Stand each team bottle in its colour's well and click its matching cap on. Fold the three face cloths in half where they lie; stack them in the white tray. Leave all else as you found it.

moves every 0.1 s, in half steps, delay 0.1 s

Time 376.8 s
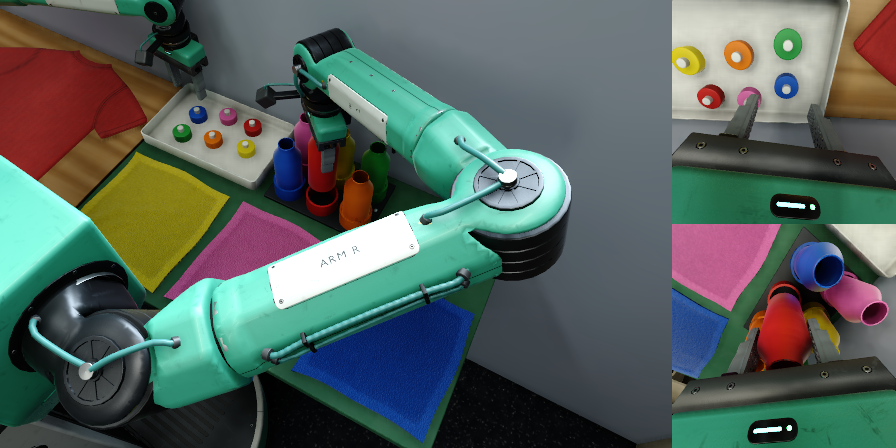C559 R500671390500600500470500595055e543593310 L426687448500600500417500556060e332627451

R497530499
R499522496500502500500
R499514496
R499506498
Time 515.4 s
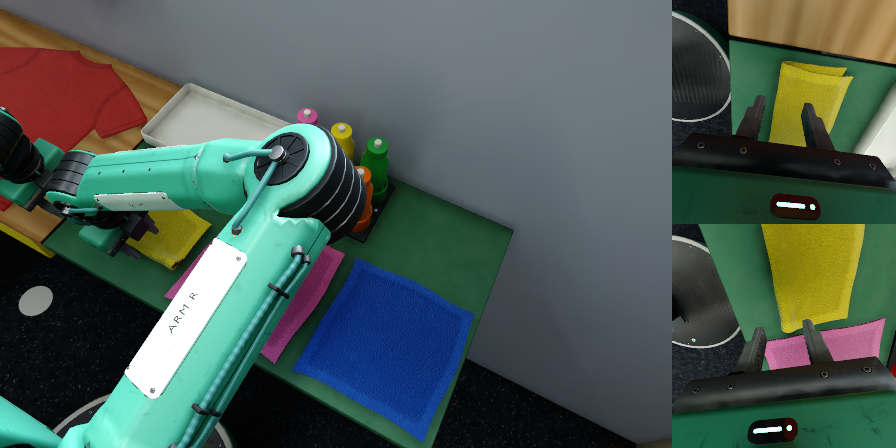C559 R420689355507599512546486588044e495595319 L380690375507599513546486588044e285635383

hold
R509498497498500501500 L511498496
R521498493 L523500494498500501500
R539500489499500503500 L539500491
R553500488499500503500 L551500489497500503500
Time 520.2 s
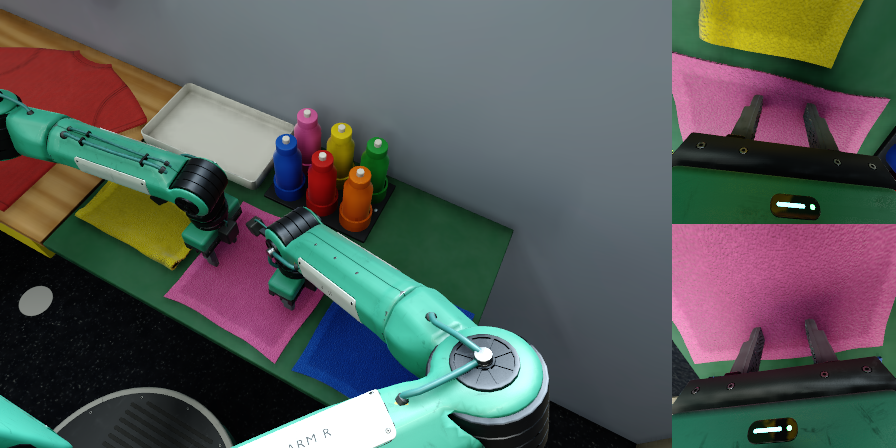C559 R490709339499600500546500589050e537609272 L450710361500600500546501589048e361651387

R497504499500500500509 L497504499
R497504499 L497504499
R497504499500500500494 L497506499500500500496
hold
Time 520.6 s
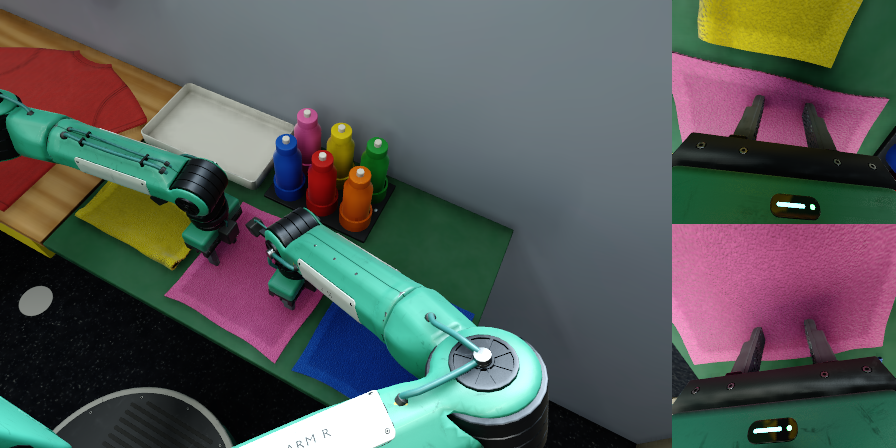C559 R490709339500600500546500589043e537609272 L450710361500600500546500589044e361651387

L497504499
R497504499
R497504499498500501492 L497504499500500500492
hold
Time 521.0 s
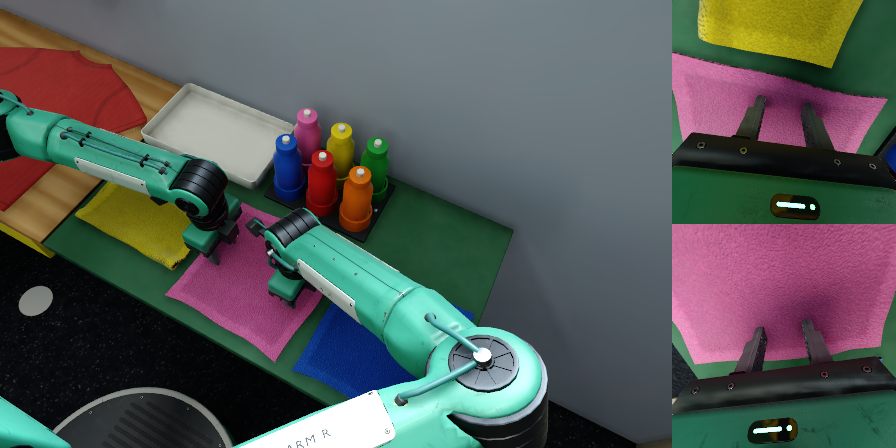C559 R490710339500600500546500589036e536609272 L450710361500600500546500589036e361651387

R497504499500500500492 L497504499500500500492
R497502499
R497502497500500500492 L498504501500500500492
R497504499
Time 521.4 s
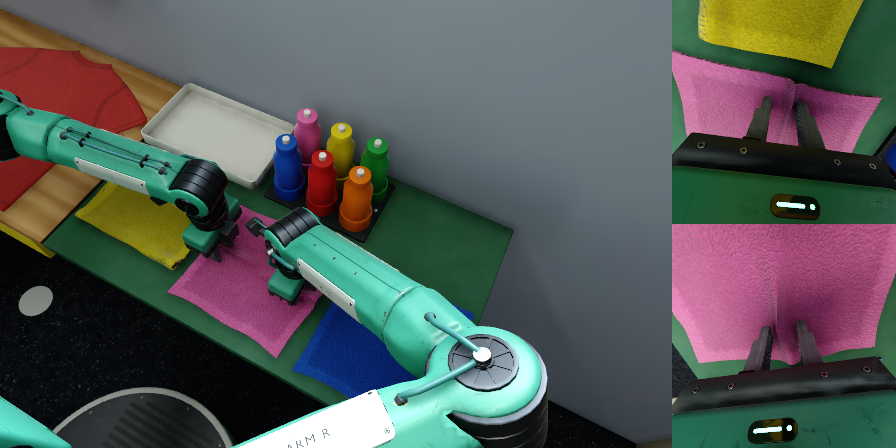C559 R490709339500600500546500589022e536609272 L450710361500600500546500589022e361651387

R497504499498500501492 L497504499500500500492
hold
R497504499500500500494 L497504499500500500493
hold
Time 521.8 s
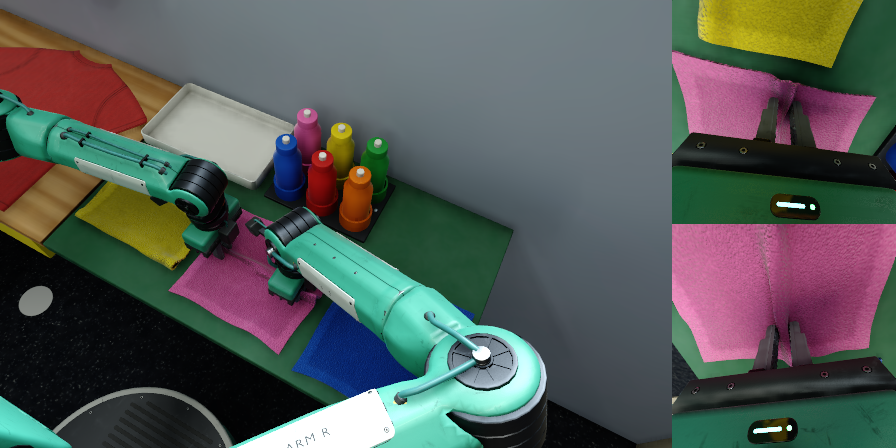C559 R490710339500600500546500589010e536609272 L451710361500600500546500589009e361651387

R499502496500500500495 L497506499
R499504496500500500495
hold
L497504499
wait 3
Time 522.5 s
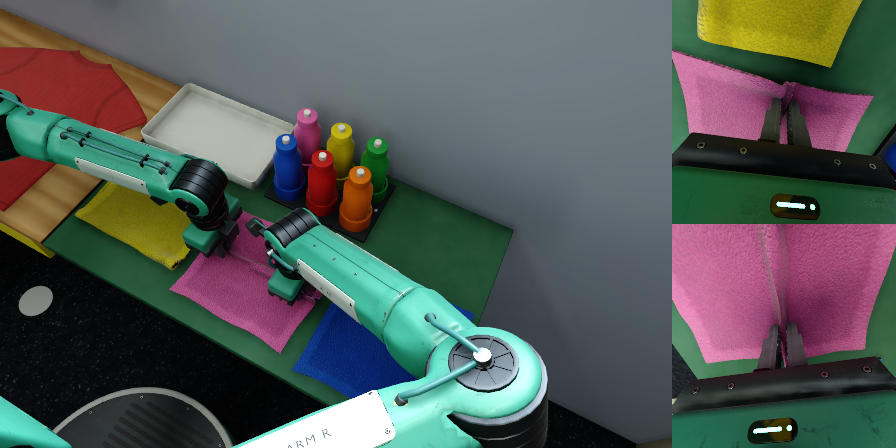C559 R490709339500600501546500589008e537609272 L451710361500600500546500589009e361651387

hold
hold
hold
L497506499
hold
L497504499
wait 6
L497506499
hold
hold
L497504499
hold
hold
hold
hold
L497506499
hold
hold
L497504499
hold
hold
hold
L497506499
hold
hold
L497504499
hold
hold
hold
L497506499
hold
hold
L497504499
hold
hold
hold
L497506499
hold
hold
hold
R499500498 L497500499
R499494498499500498500 L497494499502500499500
R500484500503500497500 L498484501504500499500
R498472501505500496500 L496472501506500498500
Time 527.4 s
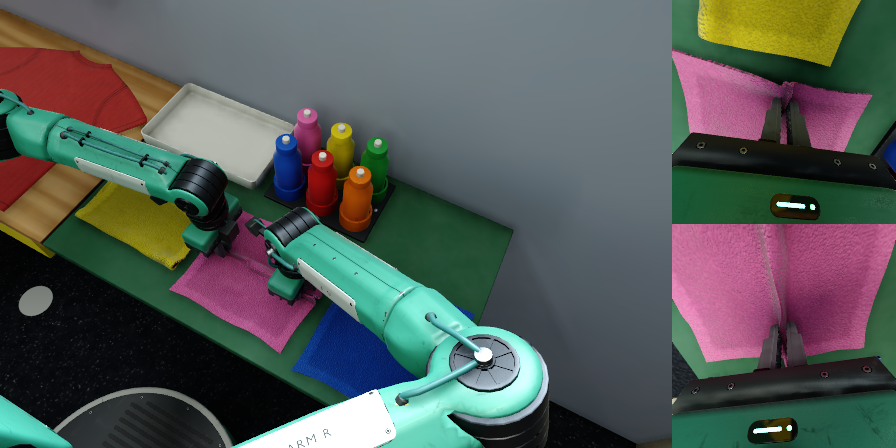C559 R490707339501600502546498589007e537608271 L451708361501600502546498589007e361650387

R499462503507500496500 L499462503507502496495
R502456506509500495500 L502458506509502495500
R503456509509500495500 L504456511509500495500
R507456514509502495500 L505456515509500495500
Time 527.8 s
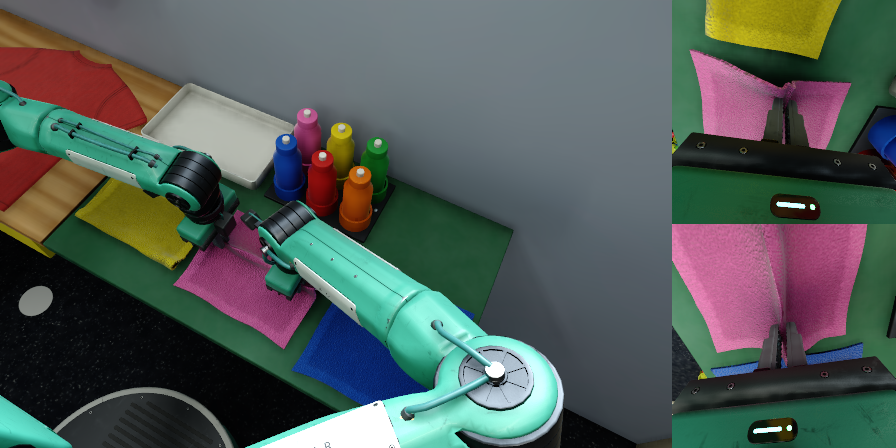C559 R491699341504600508546491588007e537604268 L452700362504600508547491588005e361645389

R508458516507502496500 L506458517509500497500
R508458518507500496500e497478497 L506458519509500497500
R510460522509500495500e496478499 L509460520509500495500
R510462524509500495500 L510460524509500495500
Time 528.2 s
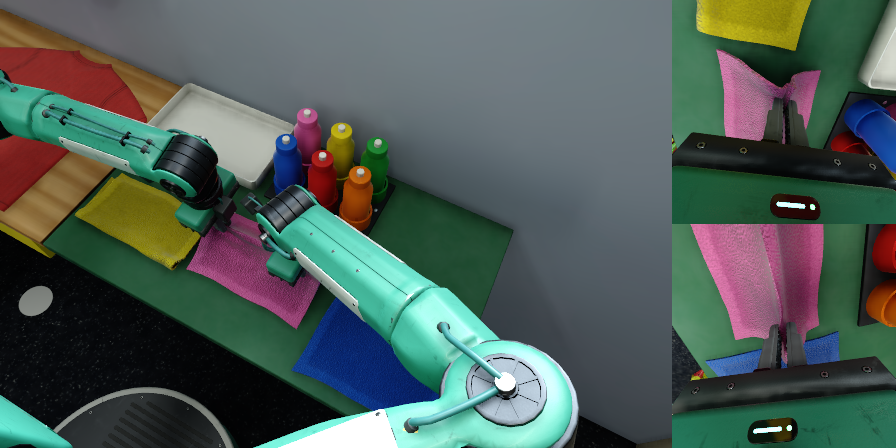C559 R494689346508599514546484587007e537600266 L454690368508599515547483587004e362640390

R510462524509500495500 L510462524509498495500
R510464524509500495500 L510464524509500495500
R509468520507500496500 L507468521509500497500
R507474514505500496500 L505474515508500497500
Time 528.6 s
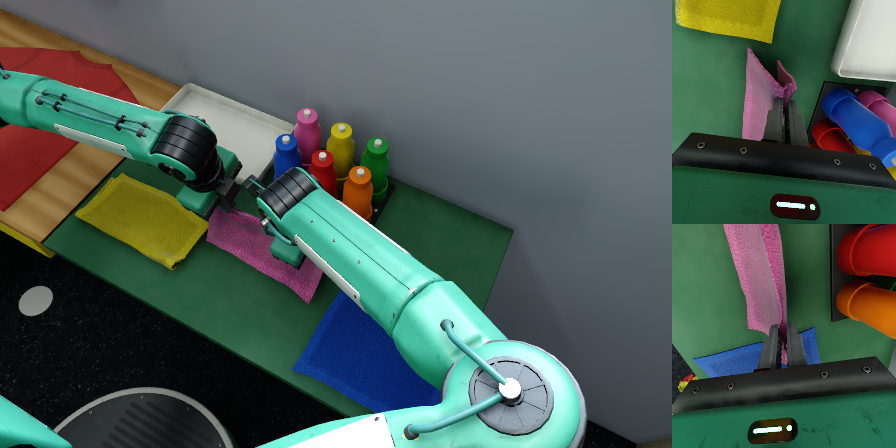C559 R496682351511597520546477586007e536597265 L457682372510597521546477586004e363635390

R504480511505500496500 L504482511506500498500
R503486508 L503488508504500499500
L499494503
hold
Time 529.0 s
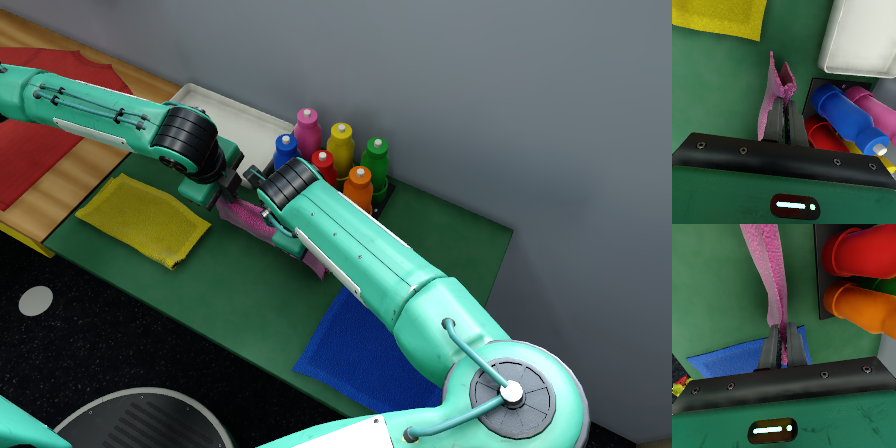C559 R497680352512597522545475586007e536596265 L458680374511597522546475585004e363633390

R497498499
hold
hold
hold
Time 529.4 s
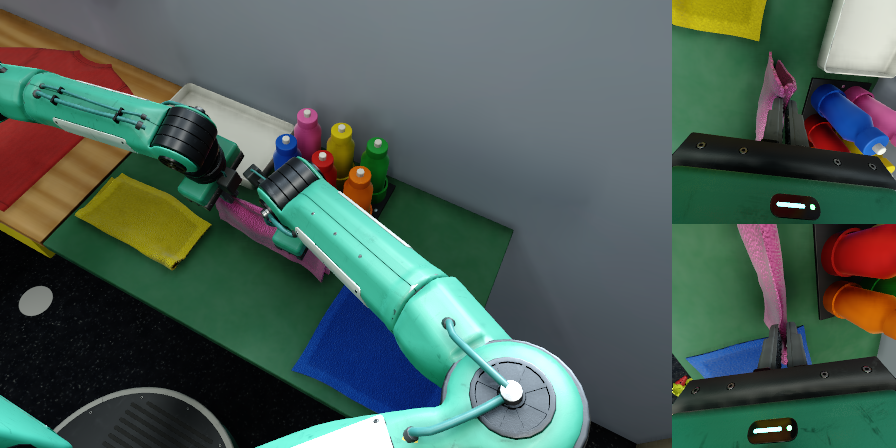C559 R497680352512597522545475586007e536596265 L458680374511597522546475585004e363633390

hold
hold
hold
hold
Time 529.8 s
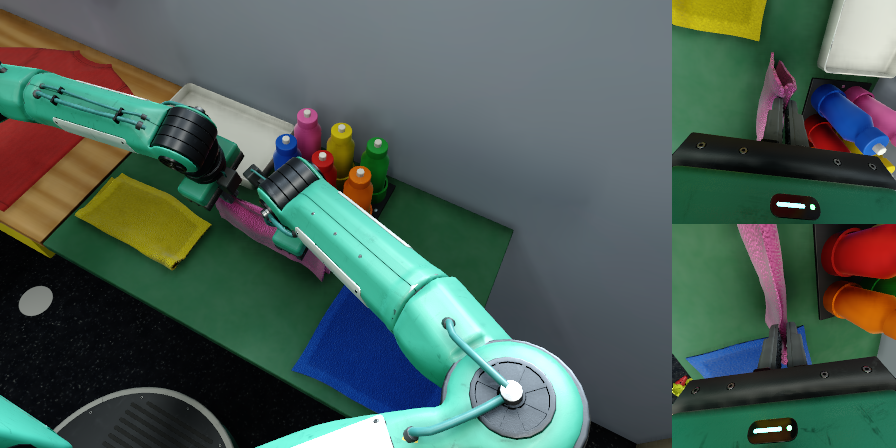C559 R497680352512597522545475586007e536596265 L458680374511597522546475585004e363633390

hold
hold
hold
hold
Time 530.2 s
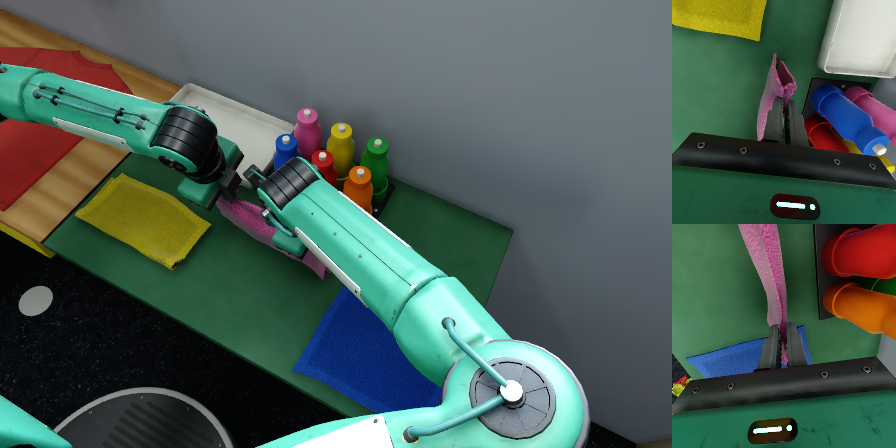C559 R497680352512597522545475586007e536596265 L458680374511597522546475585004e363633390

hold
hold
hold
hold
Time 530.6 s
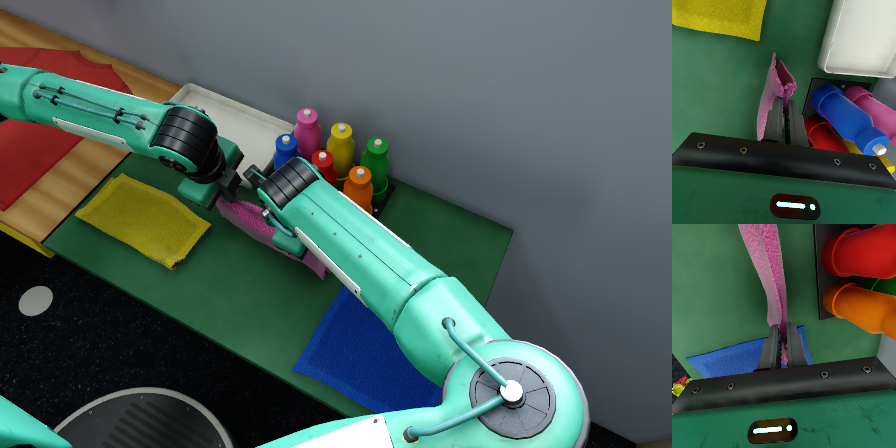C559 R497680352512597522545475586007e536596265 L458680374511597522546475585004e363633390

hold
hold
hold
hold
hold
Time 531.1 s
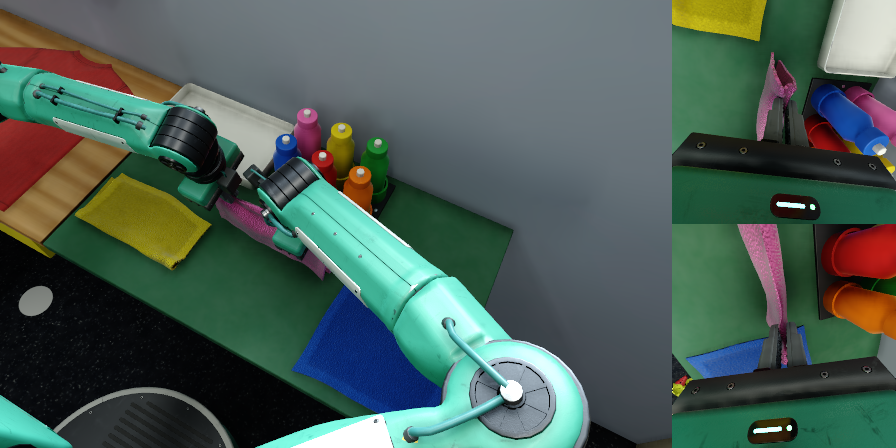C559 R497680352512597522545475586007e536596265 L458680374511597522546475585004e363633390

hold
hold
hold
R497498497502500499500 L497498497
R494500494 L494498496501500497500
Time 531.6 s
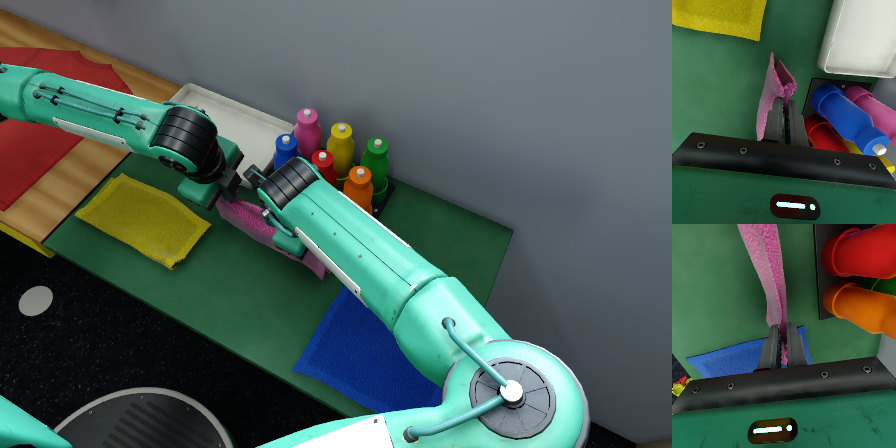C559 R497680352512597522545475586007e536596265 L458680374511597522545475585004e363633390

R493502492502500499500 L493500492503500497500
R492502490 L492502490
R492504488503500497500 L491506486504500499500
R489508485 L488506483504500499500
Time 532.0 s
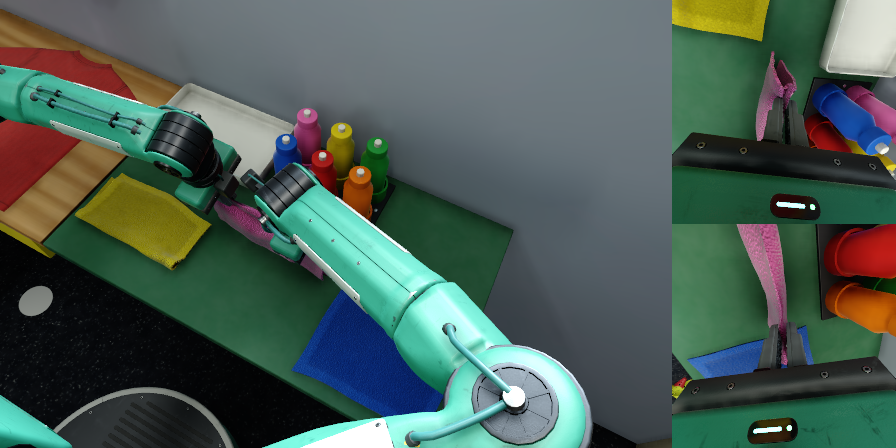C559 R496681351512596523545474585007e537597264 L457681372512596524545473585004e362634390

R488512483504500499500 L487510481506500498500e498500501
R488514483506500498500e502502495 L487512481505500496500
R489516480505500496500 L489516480505500496500
R487518479505500496500 L487520479505500496500
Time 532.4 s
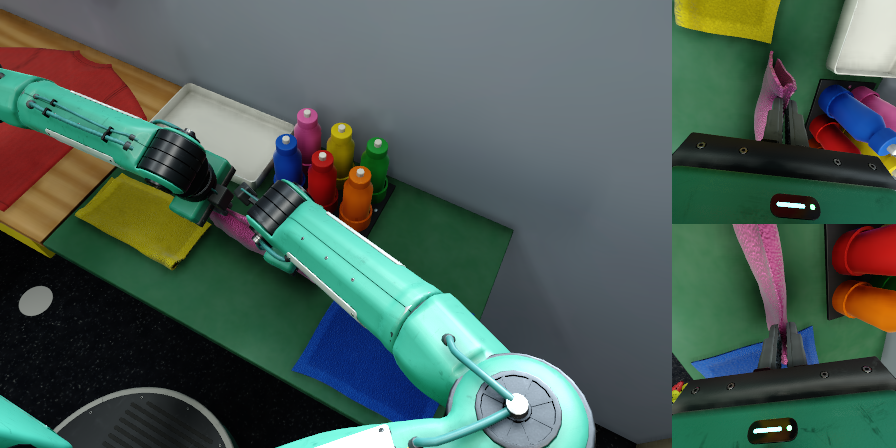C559 R494685346514595527544469584007e537598262 L454685367514595528545469584004e362635391

R487520481505500496500 L487520481506500498500
R487520479505500496500 L487520481508500497500
R487520479506500498500 L488522479507500496500
R488520479506500498500 L487522479505500496500
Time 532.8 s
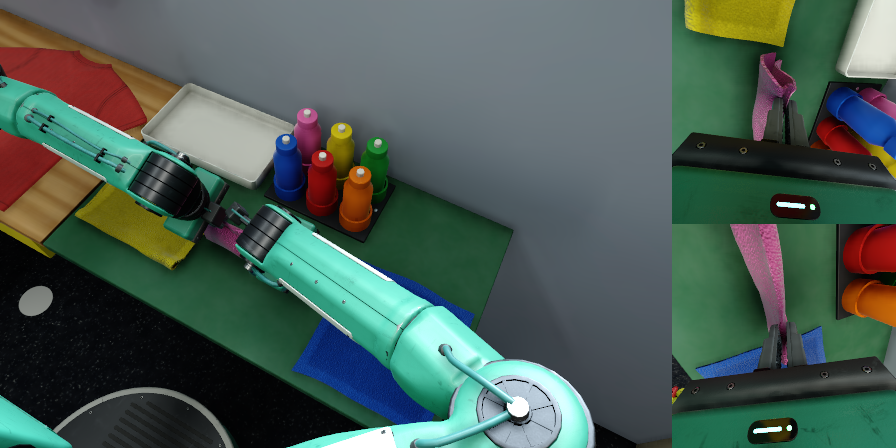C559 R491689343517594530544465583007e538601261 L452689364516594531544465583004e361638390

R488520479506500498500e506528494 L487520479505500496500
R487520481505500496500e510540492 L487520479505500496500
R487520481507500496500 L488522479506500498500
R487520479508500497500 L487522481508500497500
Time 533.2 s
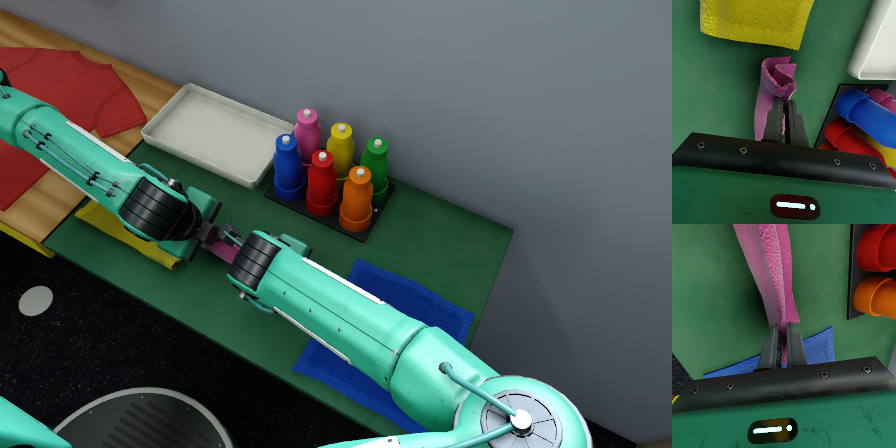C559 R489694339518592534543461581007e540608259 L450694359519592535543461581004e361641390

R488518479506500498500 L487520479507500496500
R488518479505500496500 L487520479505500496500
R487518481505500496500 L488520479505500496500
R487520481505500496500 L488520479505500496500
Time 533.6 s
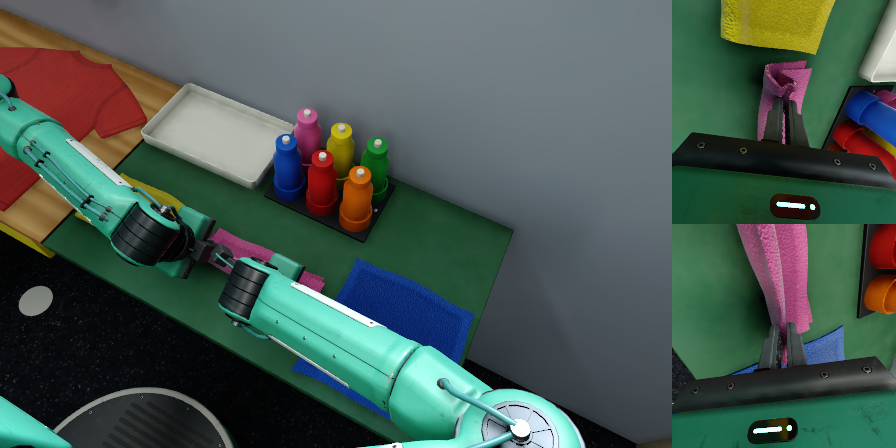C559 R487699334521590539542456579007e541612258 L447700354521590539542455579004e362645389

R489520480505500496500 L487518481506500498500
R489518480506500498500 L490516482506500498500
R490514484 L490516484505498496500
R491510486504500499500e501524496 L489514487
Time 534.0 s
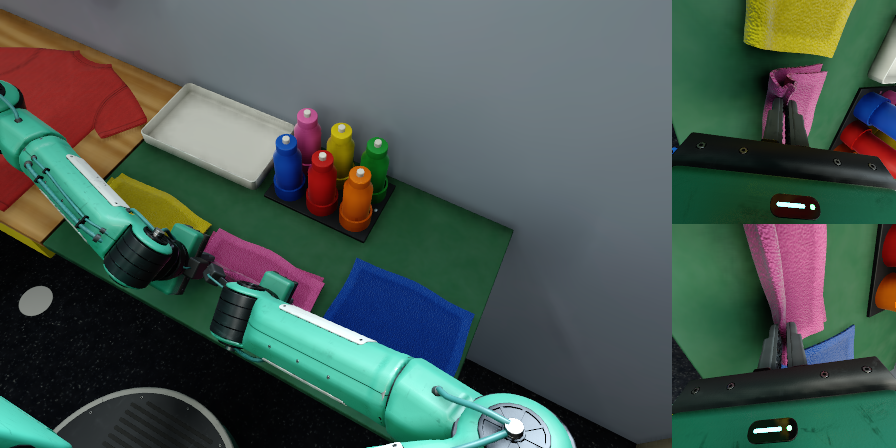C559 R485703330522588543541452578007e541616258 L446703351522588542541452578004e363648387

R492508490e500530494 L492510490504500499500
R493508492501500497500e504524494 L493508492504500499500
R496506493501500497500 L496506493
R496502495 L496502495502500499500
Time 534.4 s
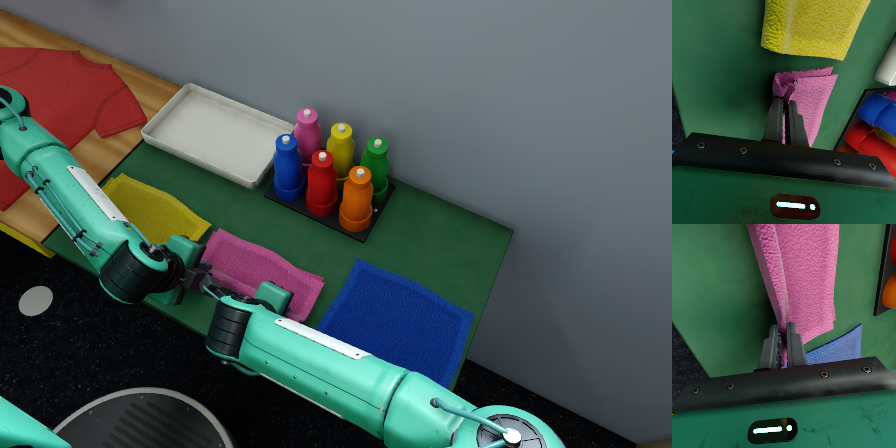C559 R484706328523587544540450577007e542621256 L444706348523587544540450577004e364649387

R497500497502500499500 L497500497
hold
hold
R497498499500500500521 L497498499499500498524
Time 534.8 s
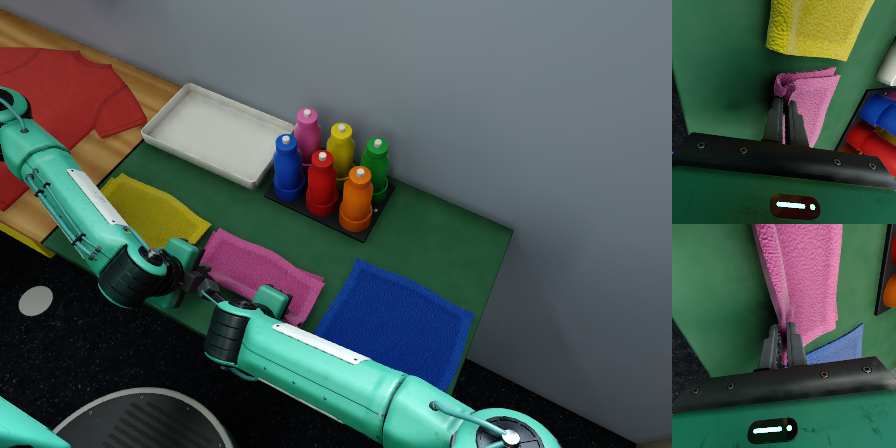C559 R484706328523586545540449576007e542622256 L444706348523586545540450577004e364649387

hold
hold
hold
hold
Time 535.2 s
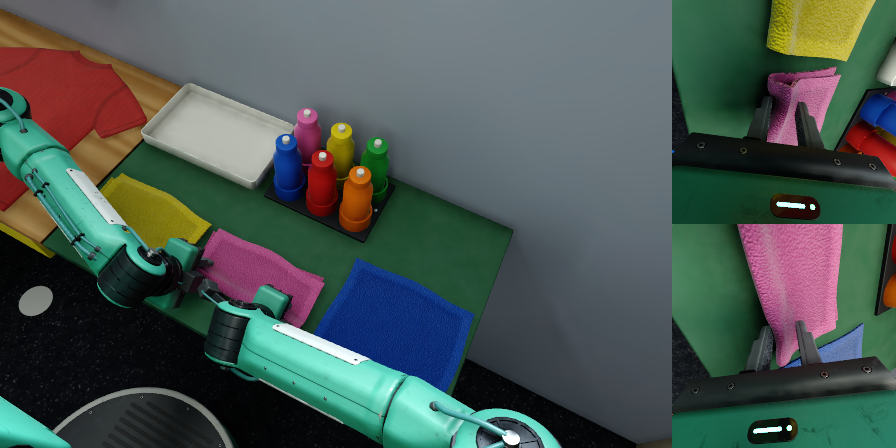C559 R484706328523586545540450576028e542622256 L444706348524586544540450577028e364649387

R496496495498500501500 L495496498499500503500
R493492492494500502504 L493494492497500503504
R492486488491500503500 L491488486491500503500
R490482482487500506506 L489482480487500506500
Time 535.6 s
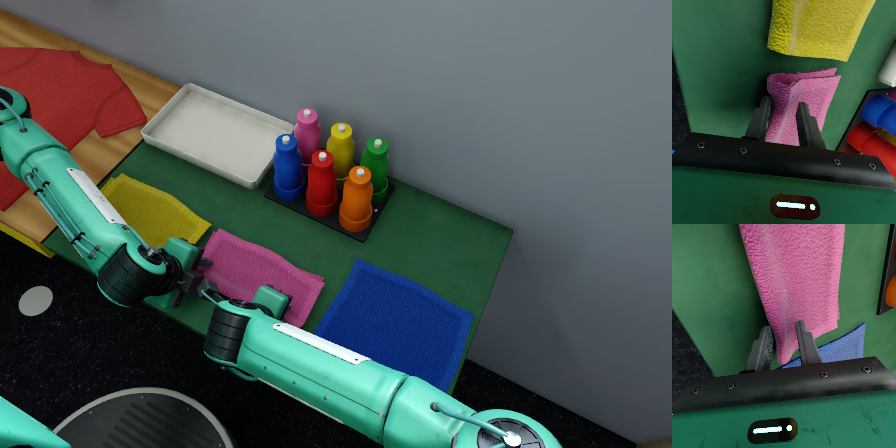C559 R483705327522588542541452578032e542620256 L443706347522588542541452578032e363649387

R488476483486500507500 L488476483486500507500
R490472484484500508500 L490472484484500508504
R492470490482500508500 L492470490482500510500
R496468495482500508505 L496468495484500510503e498484507
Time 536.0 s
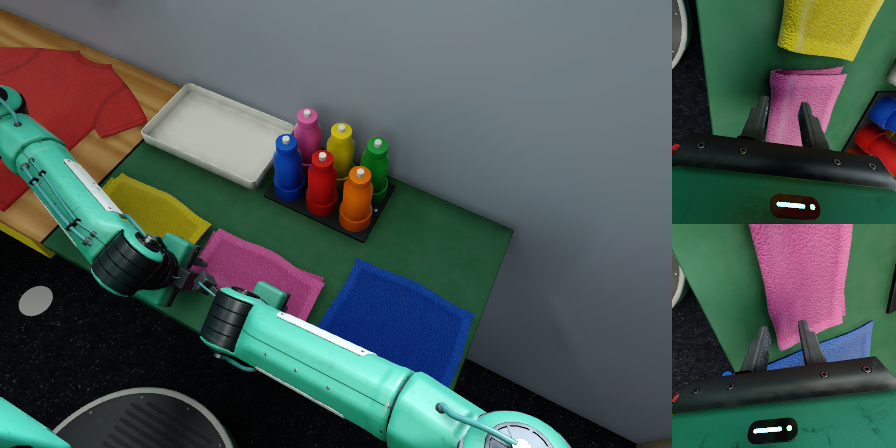C559 R481700323517593531544464583034e542615254 L442700343517593531543464583036e363648387

R497468499484500508500e496468499 L497468499484500508500e496482506
R501468502484500510500 L499468503484500508500
R499470504484500508500 L499470503484500508500
R499474504486500507505 L499474503486500507505
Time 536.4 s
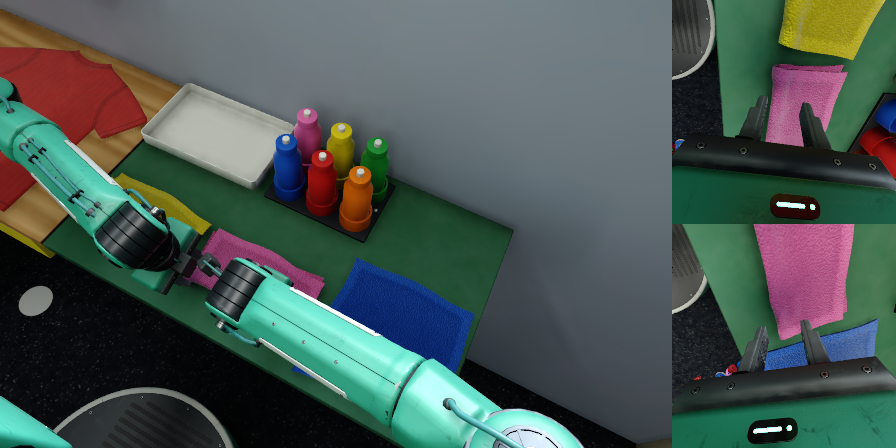C559 R481692323509598518546480587039e541609254 L442693343510598517545480587039e362644389

R499482503489498506500 L499482503491500505500
R498486501 L500488500494500502500
R497492499498500501500 L500492500
hold
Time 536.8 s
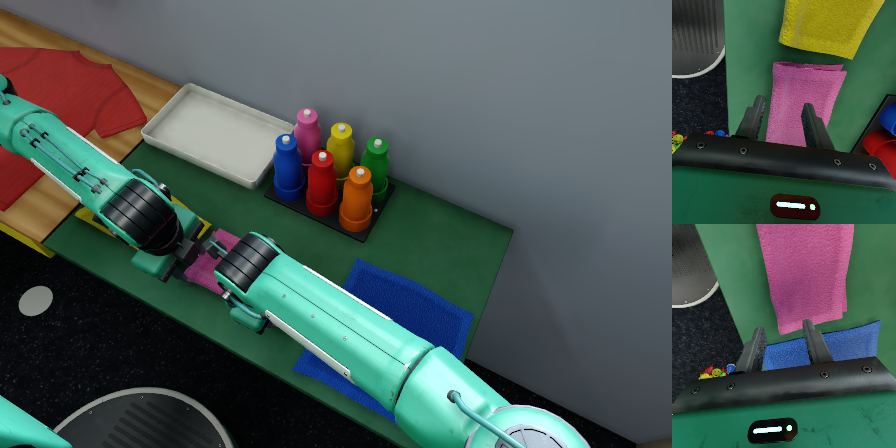C559 R482689324506599512546486588044e541607254 L442690344507599512546486588044e362644389

L497498499500500500500
L497500499
hold
hold
B500497500
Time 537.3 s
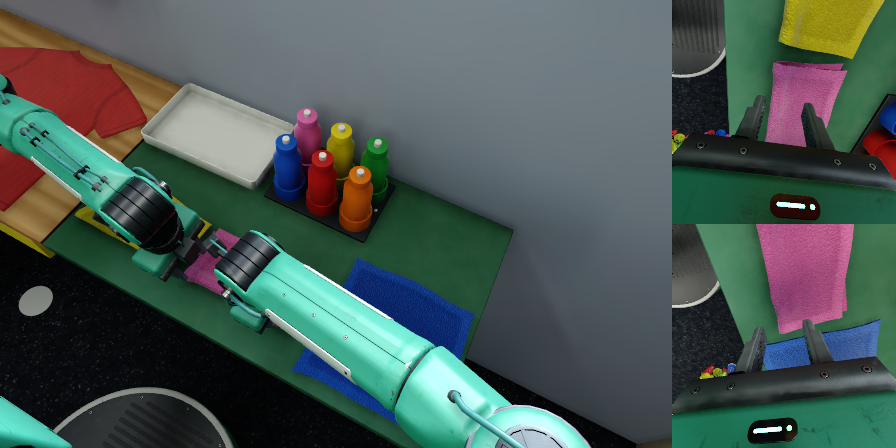C559 R482690324506599512546486588044e541607255 L442690344507599512546486588044e362644389

B500489500
L499498498 B501477500
B501465500
B500455500
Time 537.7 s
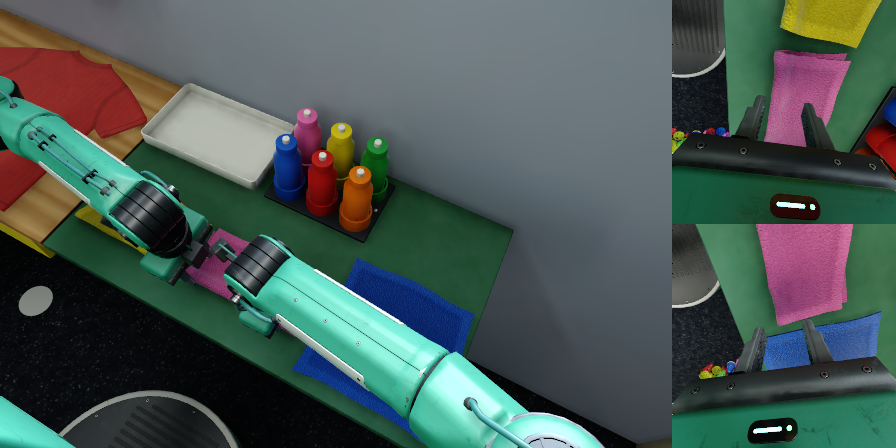C559 R492689319507599512546486588044e549607250 L452690339508599512546486588044e370644385

B500447500
B500442500
B501439500
B501437500
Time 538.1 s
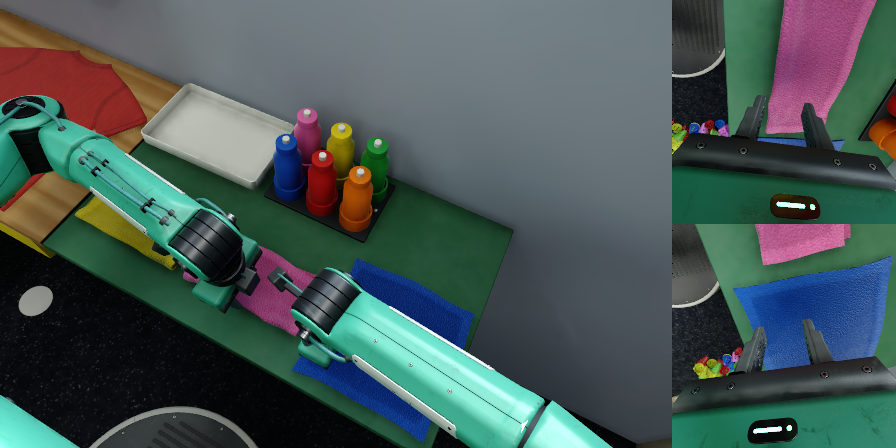C559 R515689306506599512546486588044e572607239 L476690326507599512546486588044e393644373

B500439500
B500442500
B501450500
B501457500
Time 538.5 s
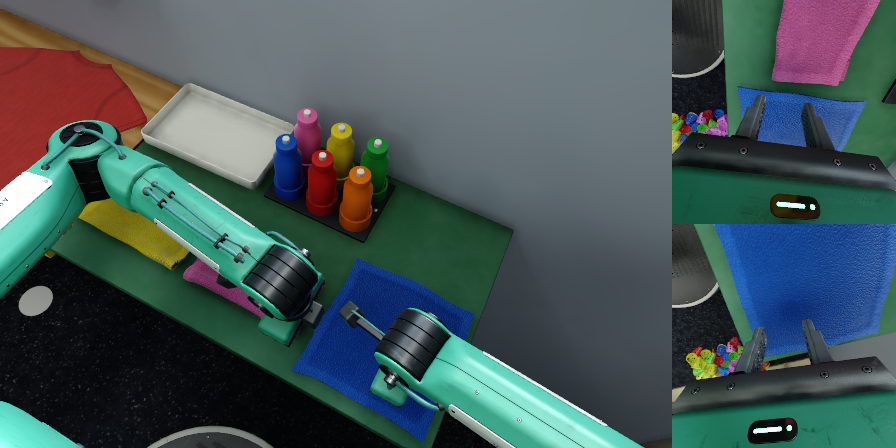C559 R535690296506599512546486588044e594607227 L496690316507599512546486588044e415644362

B500468500
B500480500
B500491500
hold
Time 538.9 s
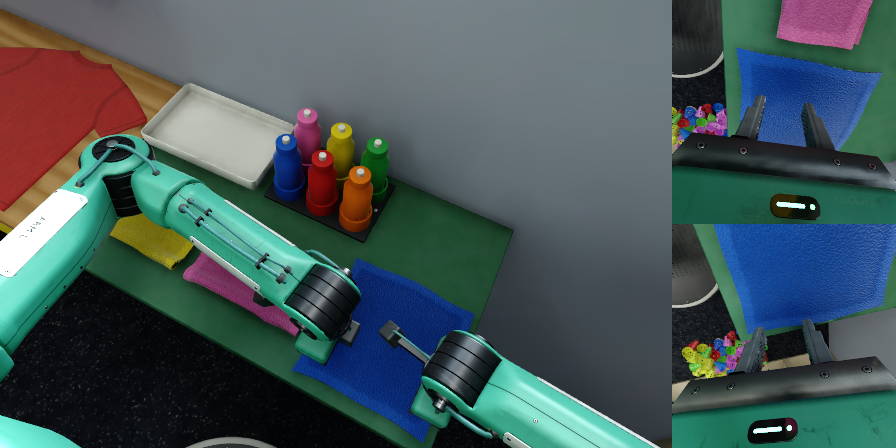C559 R544690292506599512546486588044e603607223 L505690312507599512546486588044e423644357

hold
hold
hold
hold
